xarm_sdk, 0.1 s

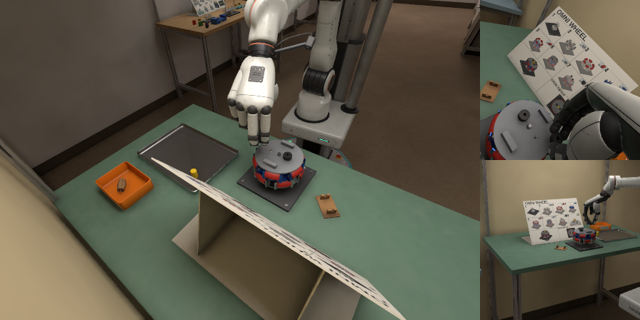R 624 7 154, 0 -1 -100, 96 29 -1, 13, tips 21 50 176, 33 84 177, 9 84 178, -14 61 80, -31 59 72. Camera 1068 231 555, -59 -40 -71, -52 85 -5
arm.set_servo_cartesian([623.8, 6.7, 154.1, -179.7, 0.7, 106.6])
arm.set_gripper_position(78)
arm.move_thumb(21.2, 50.4, 175.9)
arm.move_index(33.5, 84.1, 177.2)
arm.move_middle(9.2, 84.5, 177.5)
arm.move_ring(-14.2, 61.2, 79.8)
arm.move_little(-31.0, 59.5, 72.5)

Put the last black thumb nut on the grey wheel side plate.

arm.set_servo_cartesian([618.7, 33.4, 146.3, -179.8, 0.2, 109.3])
arm.set_gripper_position(1)
arm.move_thumb(22.1, 65.1, 171.7)
arm.move_index(32.1, 77.4, 175.1)
arm.move_middle(8.8, 75.7, 174.1)
arm.move_ring(-14.4, 61.6, 79.5)
arm.move_little(-30.4, 59.4, 72.5)
